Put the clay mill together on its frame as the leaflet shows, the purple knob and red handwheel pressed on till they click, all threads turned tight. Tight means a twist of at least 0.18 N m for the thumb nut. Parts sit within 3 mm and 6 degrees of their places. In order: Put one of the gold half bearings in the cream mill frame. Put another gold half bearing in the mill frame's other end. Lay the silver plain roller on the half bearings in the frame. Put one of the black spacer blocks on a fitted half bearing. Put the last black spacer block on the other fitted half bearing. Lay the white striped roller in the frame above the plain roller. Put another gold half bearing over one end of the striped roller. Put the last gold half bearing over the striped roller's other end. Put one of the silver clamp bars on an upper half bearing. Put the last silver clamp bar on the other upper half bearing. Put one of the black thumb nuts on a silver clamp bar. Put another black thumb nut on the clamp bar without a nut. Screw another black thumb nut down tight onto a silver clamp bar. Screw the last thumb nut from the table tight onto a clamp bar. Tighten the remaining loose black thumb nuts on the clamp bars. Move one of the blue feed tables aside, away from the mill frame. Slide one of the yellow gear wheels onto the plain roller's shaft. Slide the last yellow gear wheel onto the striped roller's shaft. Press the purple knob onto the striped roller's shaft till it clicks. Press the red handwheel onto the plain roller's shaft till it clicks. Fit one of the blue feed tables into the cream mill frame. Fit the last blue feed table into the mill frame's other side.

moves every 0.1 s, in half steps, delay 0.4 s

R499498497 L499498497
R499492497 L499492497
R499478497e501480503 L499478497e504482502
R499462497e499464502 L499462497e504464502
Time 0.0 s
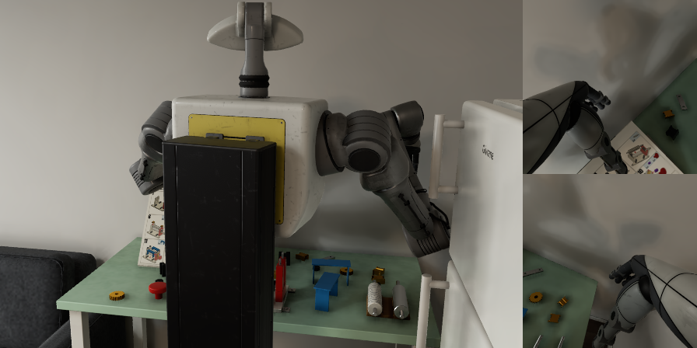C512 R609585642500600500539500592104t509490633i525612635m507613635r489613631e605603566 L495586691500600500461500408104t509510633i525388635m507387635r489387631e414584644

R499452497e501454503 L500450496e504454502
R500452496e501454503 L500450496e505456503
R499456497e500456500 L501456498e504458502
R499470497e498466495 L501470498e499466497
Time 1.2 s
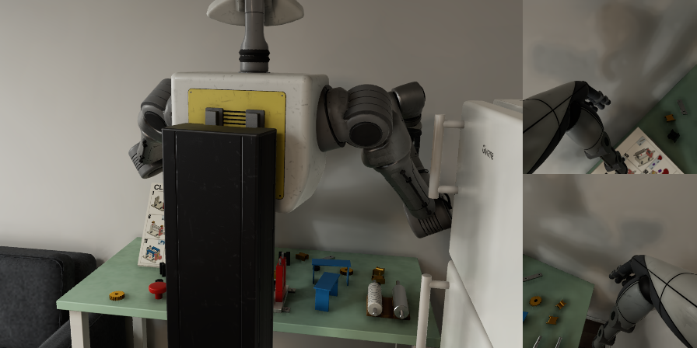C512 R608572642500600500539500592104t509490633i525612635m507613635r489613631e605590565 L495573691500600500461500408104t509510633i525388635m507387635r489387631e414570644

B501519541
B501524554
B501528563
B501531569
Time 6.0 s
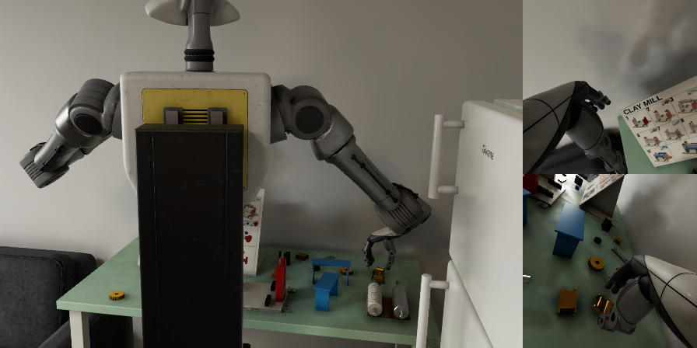C512 R600664665500600500418500557047t514519634i525583636m506583635r489584631e589590577 L403573687500600500501500400104t509510633i525388635m507387635r489387631e347570612

R496496498
R495494497
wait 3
R499500497
R499504497
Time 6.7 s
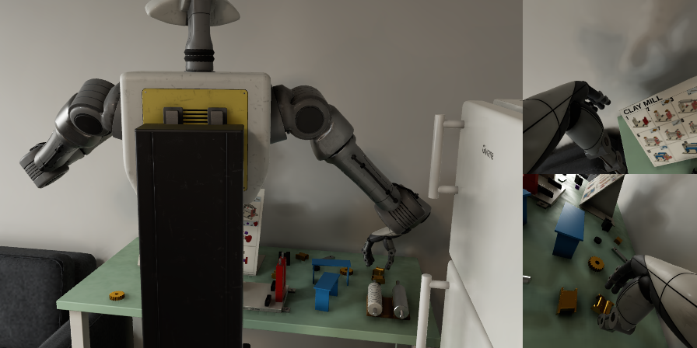C512 R600664665500600500418500558047t514519634i525583636m506583635r489584631e589590576 L403573687500600500501500400104t509510633i525388635m507387635r489387631e347570612

R497508496
R498508495
R498508495
R497510496
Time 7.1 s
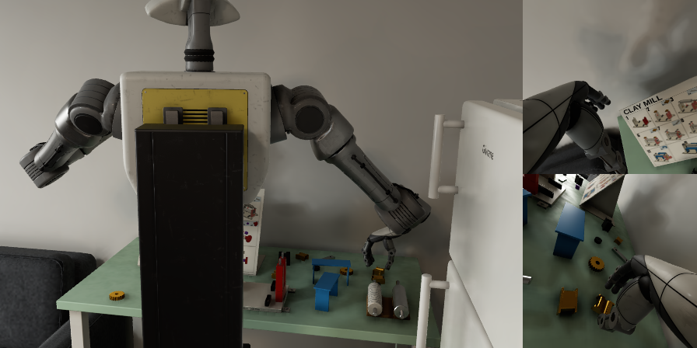C512 R600664665500600500418500558047t514519634i525583636m506583635r489584631e589590576 L403573687500600500501500400104t509510633i525388635m507387635r489387631e347570612

R498510499
R498508499
R499506497
R497506496
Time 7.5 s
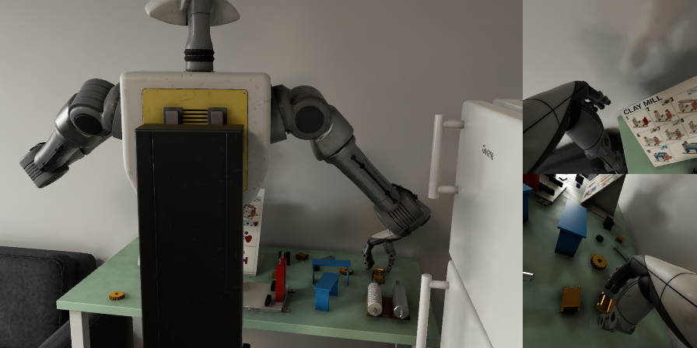C512 R600667665500600500418500558047t514519634i525583636m506583635r489584631e589591577 L403573687500600500501500400104t509510633i525388635m507387635r489387631e347570612

R496504498
R498504499
hold
R499504497
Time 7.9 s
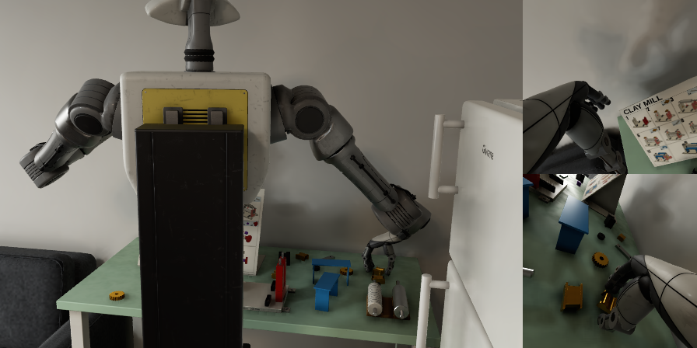C512 R600669664500600500418500558047t514519634i525583636m506583635r489584631e588591578 L403573687500600500501500400104t509510633i525388635m507387635r489387631e347570612

R498498499
Rt500499501
hold
hold
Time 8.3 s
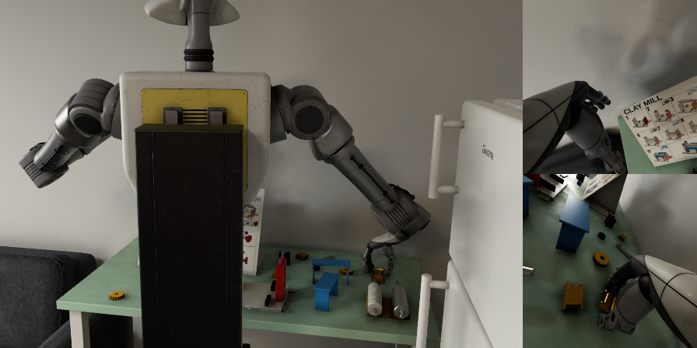C512 R600669665500600500418500557047t514519634i525582635m506582635r489584631e587591579 L403573687500600500501500400104t509510633i525388635m507387635r489387631e347570612

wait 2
R500496496t501504500i500496500m500496500r500496500
R500494496t501507500i500493500m500493500r500493500
Rt502510500i500490500m500490500r500490500
Rt502511500i500489500m500490500r500490500
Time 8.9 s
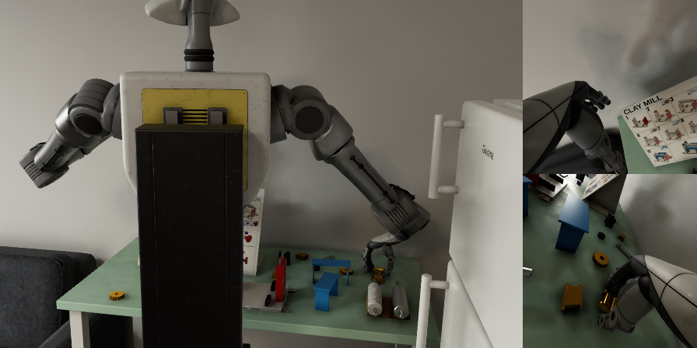C512 R600669665500600500418500558047t513519634i525583636m506583635r489584631e588591579 L403573687500600500501500400104t509510633i525388635m507387635r489387631e347570612

R497496496500498500500t501504500i500494500m500495500r500495500
Rt501504500i500496500m500495500r500495500
Rt500506498i500496499m500498499r500494500
R498498499t501514495i499493497m500497498
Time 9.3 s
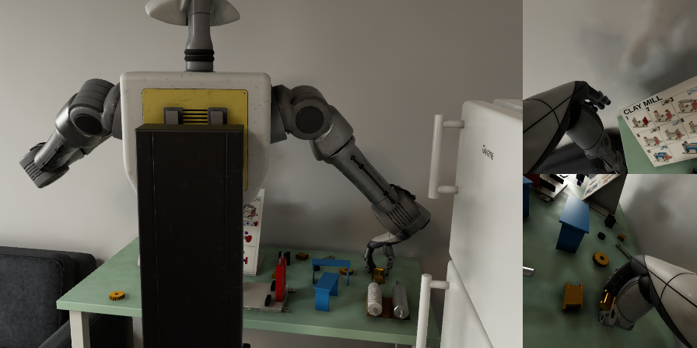C512 R600669664500600500418500558030t515528634i525574636m506574635r489575631e588591578 L403573687500600500501500400104t509510633i525388635m507387635r489387631e347570612

Rt502520493i499490496m500496497r500497499
Rt502520494m500496498r500496499
R496494498t502519494i499489497
R493476496t501519494
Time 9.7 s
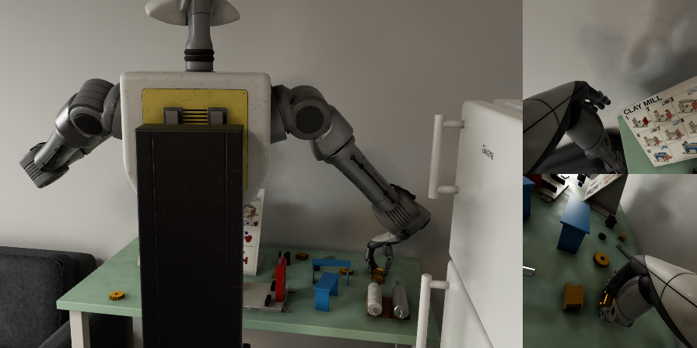C512 R600669664500600500418500557024t515530635i525570636m506570636r489569632e588591578 L403573687500600500501500400104t509510633i525388635m507387635r489387631e347570612

R484454491t501519494r500495498
R461440484500496500500t501519494
R438438476500494500500t501519494
R422436472500492500500t501519494m500496499r500496499
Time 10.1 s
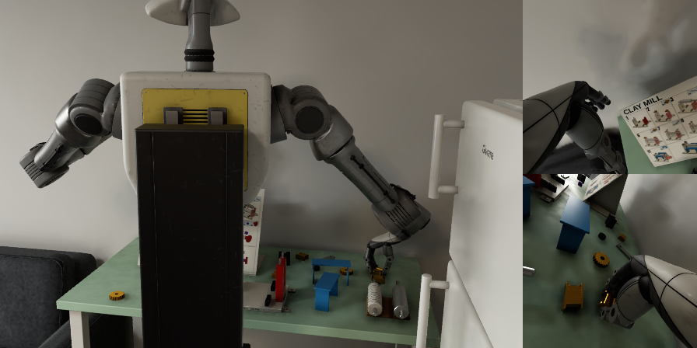C512 R600668664500600500418500557022t515531634i525569635m507570635r489569632e588591577 L403573687500600500501500400104t509510633i525388635m507387635r489387631e347570612

R412436469501492503500t501519494
R410436470501492503500t501519494
R411436471499492502500t501519495
R411436471499490502500t501519495r500495498
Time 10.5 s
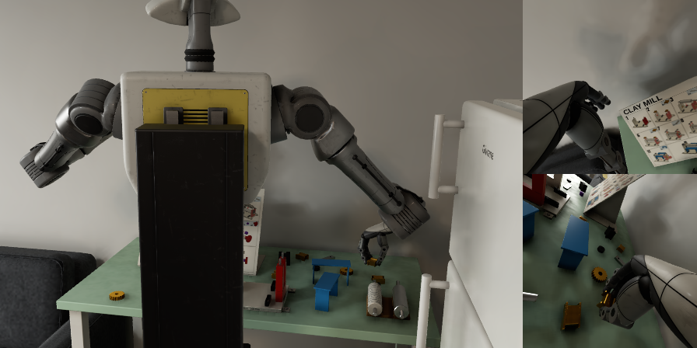C512 R592658662501600500417501555022t515531634i525569635m507570634r489568632e591591568 L403573687500600500501500400104t509510633i525388635m507387635r489387631e347570612

R411438468499490502500t501519494
R411438468499492502500t501519494
R412438469499492502500t501519494r500496499e494508499
R414436470499492502500t501519494e492508507
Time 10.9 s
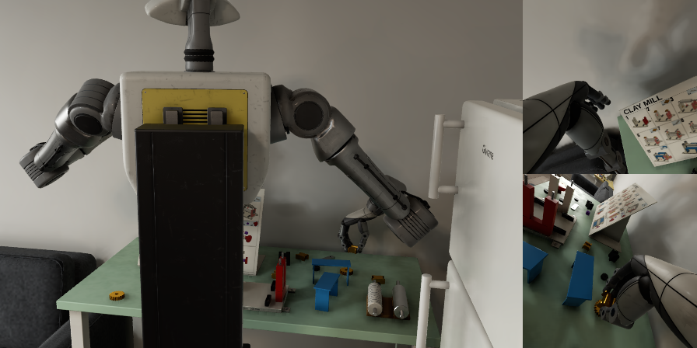C512 R574644655501600500413500550022t515531634i525569635m507570635r489569632e592592559 L403573687500600500501500400104t509510633i525388635m507387635r489387631e347570612

R411438471499490502500t501519494e491506513
R406446468499490502500t501519494e488508518
R402460468499490502500t501519494e481516522
R401482465499490502500t501519494r500495498e472524519
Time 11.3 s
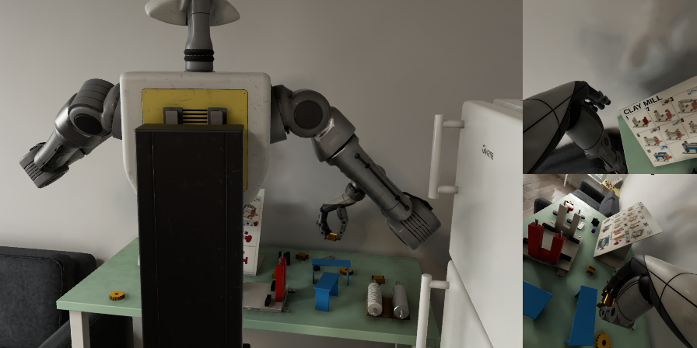C512 R553630648501600500410501544022t515531634i525569635m507570635r488569632e592593555 L403573687500600500501500400104t509510633i525388635m507387635r489387631e347570612

R396500465499490502500t501519494e462532516
R396512465499490502500t501519494e456536515
R395516464499490502500t501519494r500496499e449538514
R397518463499490502500t501519494e446536512
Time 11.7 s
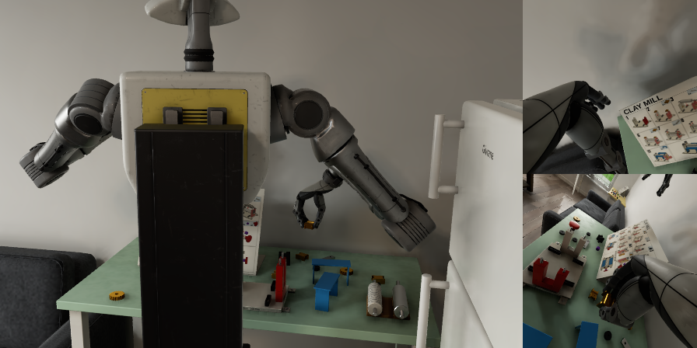C512 R536620642501600500408501538022t515531634i525569635m507570635r488569632e589595557 L403573687500600500501500400104t509510633i525388635m507387635r489387631e347570612

R397518463502490501500t501519494e443536513
R397518463502490501500t501519494e439536512
R397516463500490500500t501519494e435534515
R399516464499490502500t501519494r501495498e434530512
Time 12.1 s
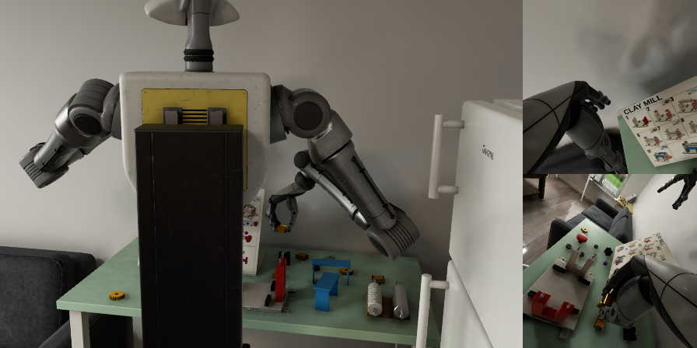C512 R514622635500600500405500532022t515531634i525569635m507569635r488568632e580602560 L403573687500600500501500400104t509510633i525388635m507387635r489387631e347570612

R404518464501490503500t501519494e436528509
R423522470502492501500t501519494e448522504
R448526479500494500500t501519494r500496498e463514496
R474528488t501519494
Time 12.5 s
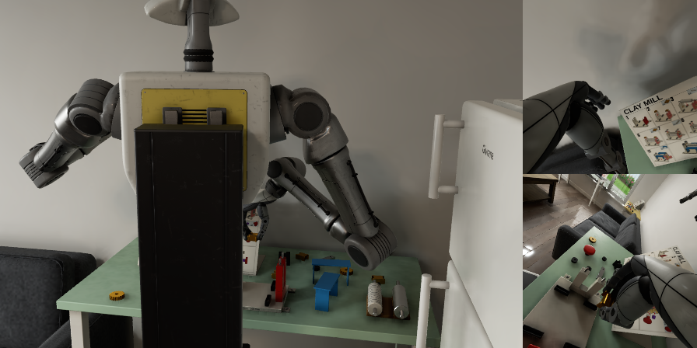C512 R489627626501600500403501524022t515531634i525569635m507570635r488569632e563612563 L403573687500600500501500400104t509510633i525388635m507387635r489387631e347570612

R494528494t501519494i499490497
R501518498t501519494r500497499
Rt501519494
Rt501519494
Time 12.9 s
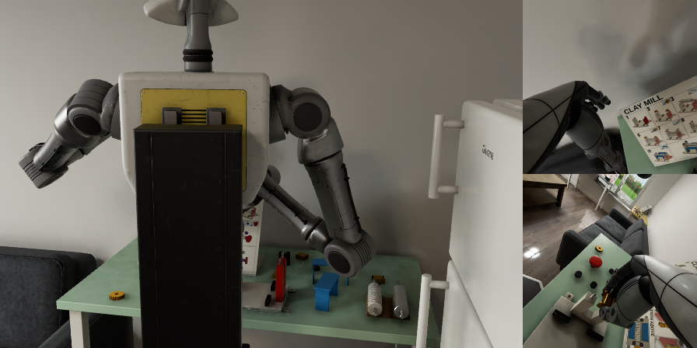C512 R474632621501600500402501519022t515531634i525569635m507569635r489569631e556615563 L403573687500600500501500400104t509510633i525388635m507387635r489387631e347570612

Rt501519494
Rt501519494i498490497
R502498496t501519494
R505498496t501519494
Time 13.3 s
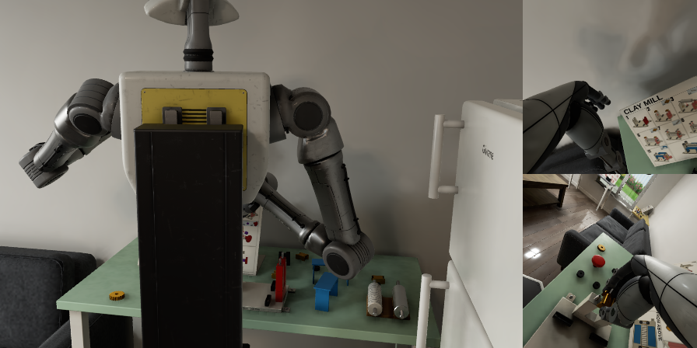C512 R473636621500600500402500518022t515531634i525569635m507570635r489569631e555615561 L403573687500600500501500400104t509510633i525388635m507387635r489387631e347570612

R505500496t501519494
R504500497t501519494
Rt501519494
Rt501519494
Rt501519494
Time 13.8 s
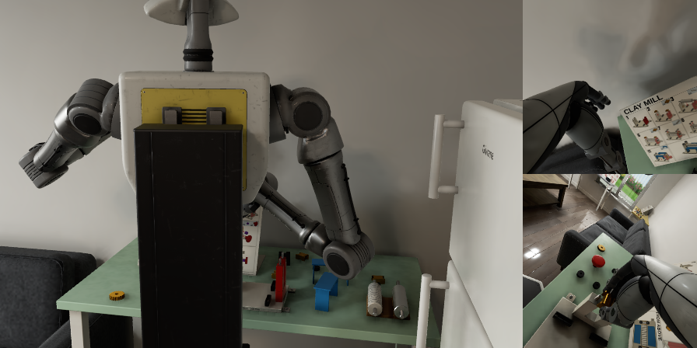C512 R474636621500600500402500518022t515531634i524569635m507570635r489569631e555615561 L403573687500600500501500400104t509510633i525388635m507387635r489387631e347570612

R501498498t501519494
R499500502501498498500t501519494
R495502504501496498500t501519494
R496504503t501519494
R500506500t501519494
R501506498t501519494
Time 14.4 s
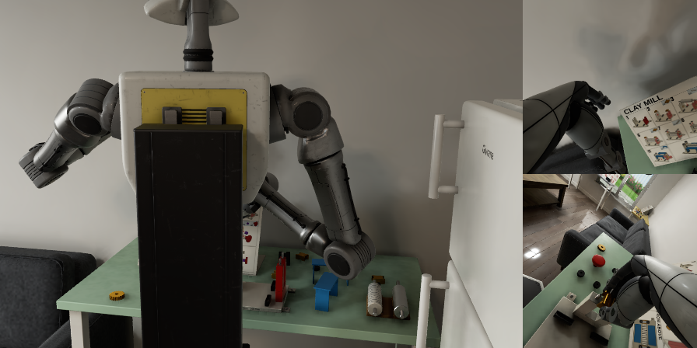C512 R474636621500600500402500518022t515531634i524569635m507570635r489569631e556615561 L403573687500600500501500400104t509510633i525388635m507387635r489387631e347570612

R502506496t501519494
R502506496t501519494
R501506498t500519494
R501502498t500519494
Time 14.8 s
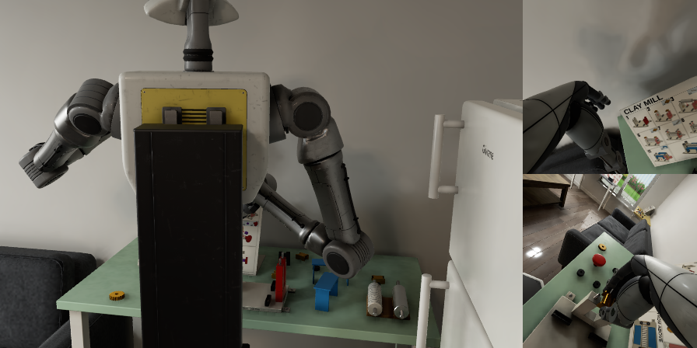C512 R473638622501600500401501517022t515531634i524569635m507570635r489569631e555615562 L403573687500600500501500400104t509510633i525388635m507387635r489387631e347570612

Rt500519494m499497499
Rt500519494
Rt500519494
R501504498t500519494
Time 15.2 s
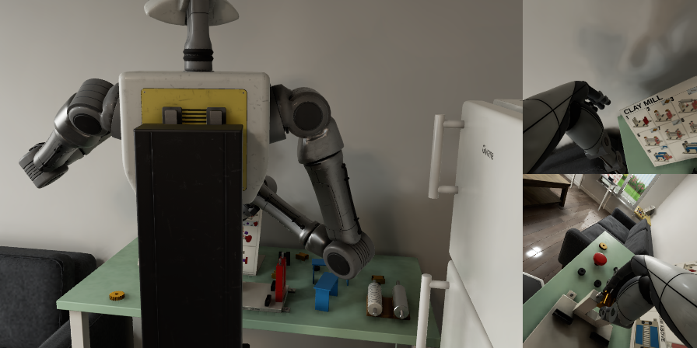C512 R473639622501600500401501517022t515531634i524569635m507570635r489569631e556615561 L403573687500600500501500400104t509510633i525388635m507387635r489387631e347570612

R501518498t500519494
R501532498501500498500t500519494
R501546498t500519494
R501552498t500519494
R501546498t500519494
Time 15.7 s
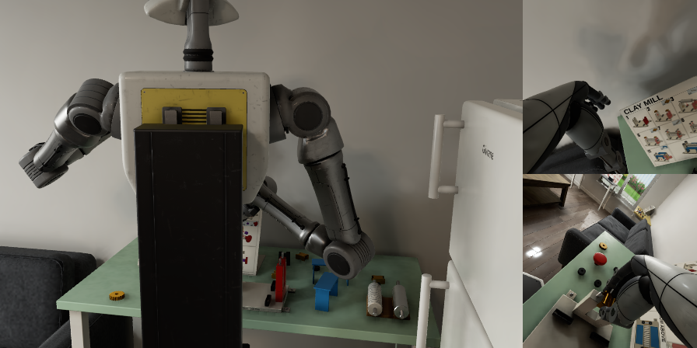C512 R473640622501600500401501517022t515531634i524569635m506570635r489569631e556615561 L403573687500600500501500400104t509510633i525388635m507387635r489387631e347570612

R501536498t500519494e493504487
R502528496t500519494
R502520496t500519494
R501514498t500519494
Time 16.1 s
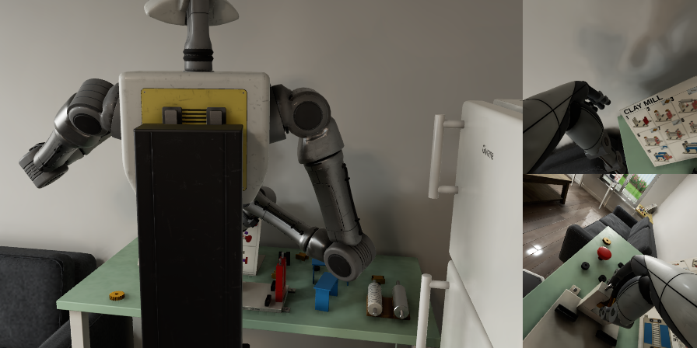C512 R473651622502600500401502517022t515531634i524569635m506570635r489569631e556615558 L403573687500600500501500400104t509510633i525388635m507387635r489387631e347570612

R501510498t500519494
Rt500519494
Rt499519494
Rt499519494
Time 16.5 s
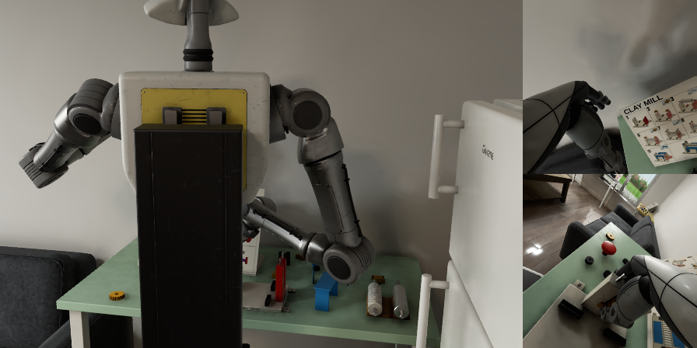C512 R473656622502600500401502516022t515531634i524570635m506570635r489569631e555616556 L403573687500600500501500400104t509510633i525388635m507387635r489387631e347570612

Rt499519494
Rt499511497i500494499m500498500r500498499
Rt500502500i500499500m500499500r500499500
Rt500499500i500501500m500501500r500501500
hold
Rt500500499i500501500m500501500r500501500
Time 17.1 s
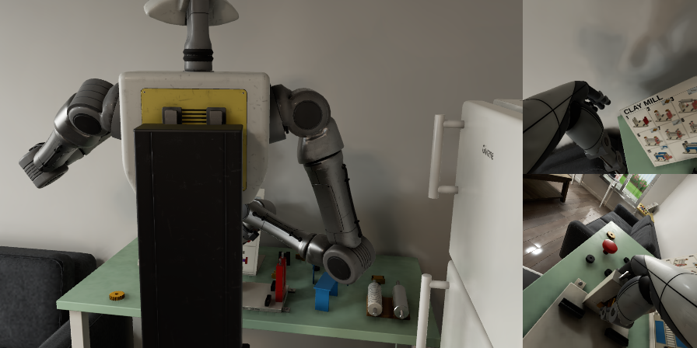C512 R473658622502600500401502517022t515531634i524570635m506570635r489569631e555616556 L403573687500600500501500400104t509510633i525388635m507387635r489387631e347570612

Rt500500499i500501500m500502500r500502500
Rt499497500i500504500m500504500r500504500
Rt499492500i500507500m500508500r500509500
Ri500507500
Rt499496500
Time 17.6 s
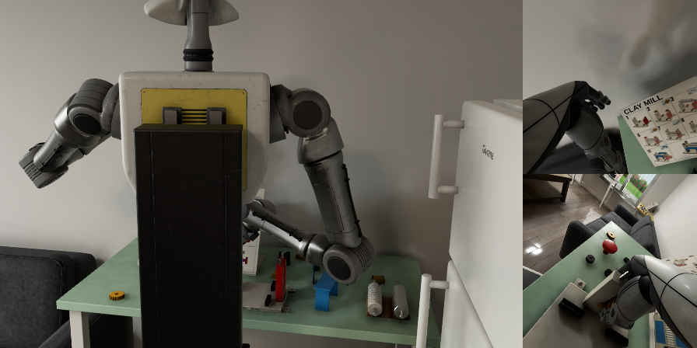C512 R473657622502600500401502517026t515529634i525571636m506571635r489570631e555616556 L403573687500600500501500400104t509510633i525388635m507387635r489387631e347570612

hold
hold
R501498498
hold
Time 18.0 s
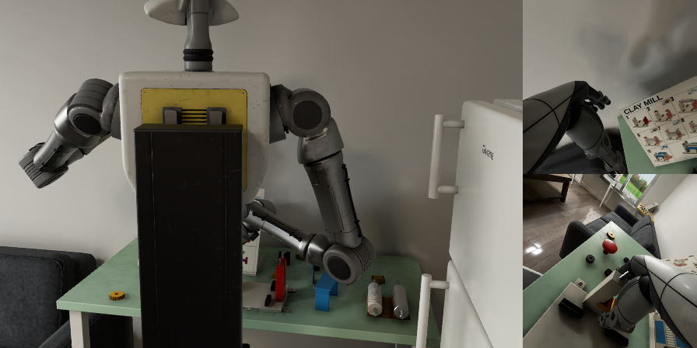C512 R473657622502600500401502517041t514522634i525579636m506579635r489579631e555616556 L403573687500600500501500400104t509510633i525388635m507387635r489387631e347570612

R501492498
R501480498m501500500
R503466499
R501452498
R501436498
R503416499e497498530
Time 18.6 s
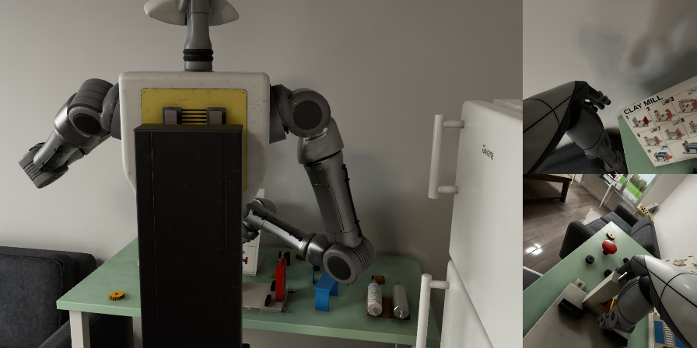C512 R473656622502600500401502516042t514521634i525580636m506580635r489580631e555616556 L403573687500600500501500400104t509510633i525388635m507387635r489387631e347570612

R512408499498506499500
R532422499498516499500
R553448499500526500500
R564478498500534500500
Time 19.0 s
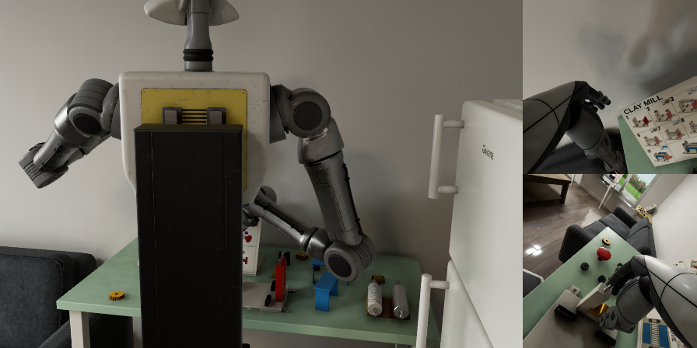C512 R473645622502600501401502517042t514522634i525580636m507580635r489580631e556615559 L403573687500600500501500400104t509510633i525388635m507387635r489387631e347570612

R572498498500538500500e517498439
R573504499500538500500e513498434
R572506500500536500500e512496436
R570506501501536498500
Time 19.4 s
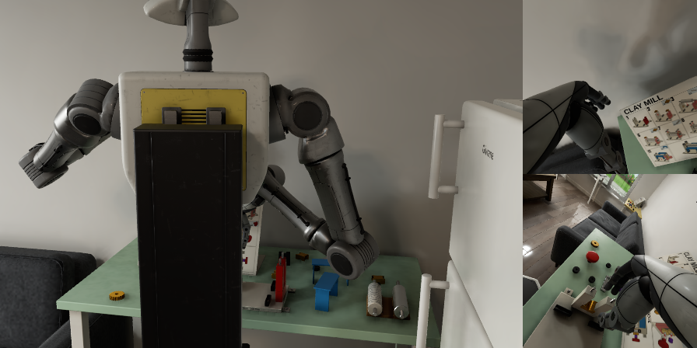C512 R483630622502600500406501534042t514522634i525580636m507580635r489580631e559614556 L403573687500600500501500400104t509510633i525388635m507387635r489387631e347570612

R571506499501538498500
R573504499501538498500
R572504500501538498500
R571506499501538498500
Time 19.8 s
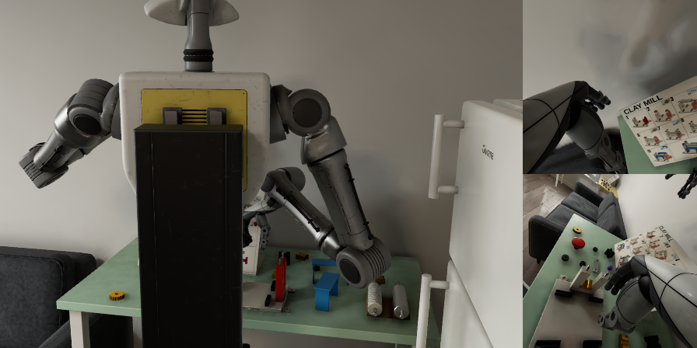C512 R496631622501600500417501555042t514522634i525580636m507580635r489580631e561614545 L403573687500600500501500400104t509510633i525388635m507387635r489387631e347570612

R571506499500536500500e486496454
R571506499500536500500e484498457
R571506499501538498500
R571506499501538498500
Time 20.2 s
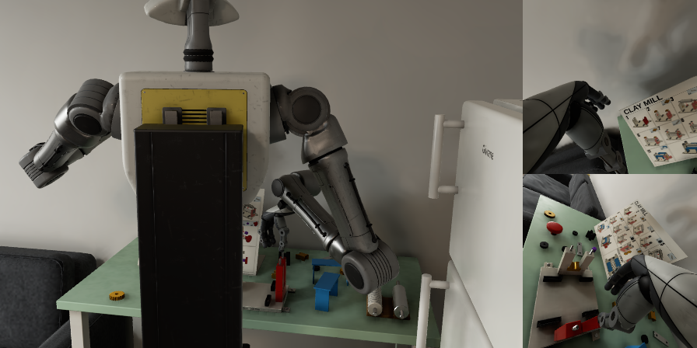C512 R512632623501600499436501577042t514522634i525580636m507580635r489580631e563612533 L403573687500600500501500400104t509510633i525388635m507387635r489387631e347570612

R572508500501538498500
R571510499501538498500
R571512499501536498500
R570512501501536498500
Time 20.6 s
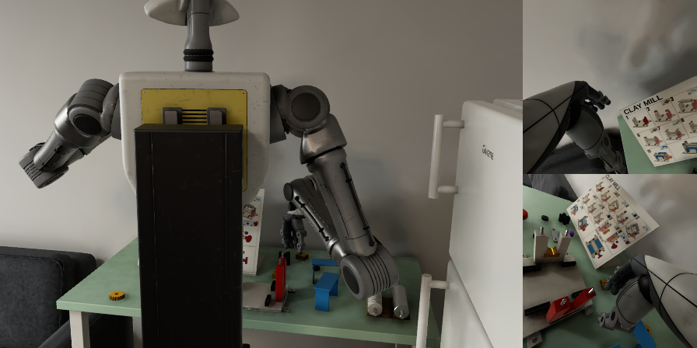C512 R527633623500600499459501591042t514522634i525580636m507580635r489580631e560611523 L403573687500600500501500400104t509510633i525388635m507387635r489387631e347570612

R572512502501538498500
R572510502501538498500
R571510499501538498500
R571510499501538498500
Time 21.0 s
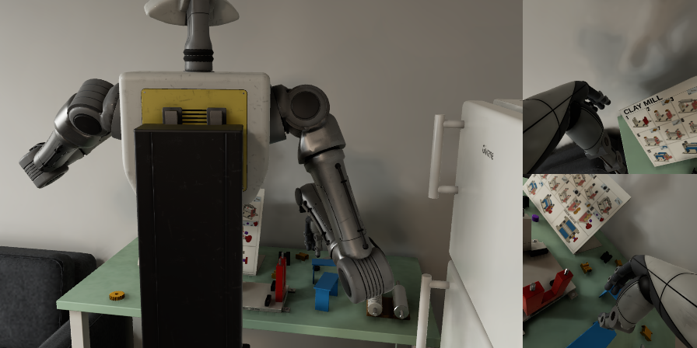C512 R542636624500600499485501599042t514522634i525580636m507580635r489580631e556611517 L403573687500600500501500400104t509510633i525388635m507387635r489387631e347570612

R570512501501536498500
R570510501501536498500
R570510501500536500500
R567510502500536500500
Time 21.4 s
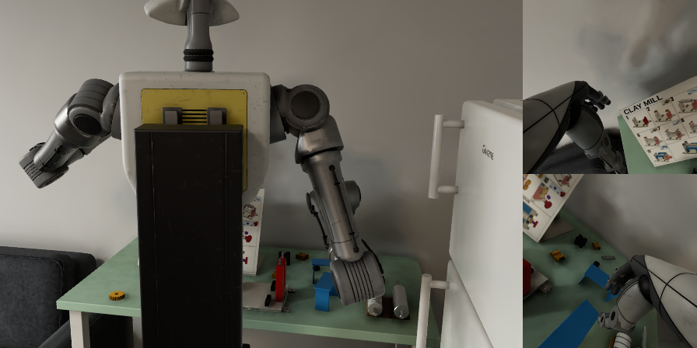C512 R560638624500600500517500599042t514522634i525580636m507580635r489580631e551612516 L403573687500600500501500400104t509510633i525388635m507387635r489387631e347570612

R559510500501532498500
R547506501499526497500
R534504500499518497500
R516502500501510498500
